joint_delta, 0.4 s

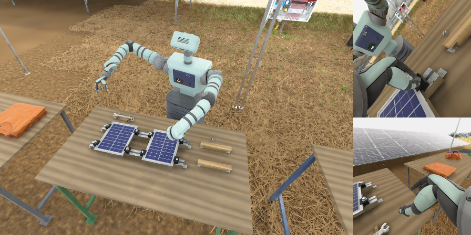R joints 121 119 -119 111 -112 32 -100, 517 -472 190, 49 50 -71, 71 -70 -1, 35, tips 13 7 105, 13 71 105, 5 36 62. L joints 103 36 -108 42 -94 141 -25, 547 203 76, -5 -2 -100, 99 14 -6, 1, tips 13 -29 104, 14 -49 106, 5 -37 57. Torso joints 206. Base. Camera 1214 485 966, -64 -31 -70, -46 89 3

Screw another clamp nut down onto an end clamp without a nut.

R500500500501500500500501i500500500m500500500 L585465399641384438195499t502485494i502515494m500500497 B500500500
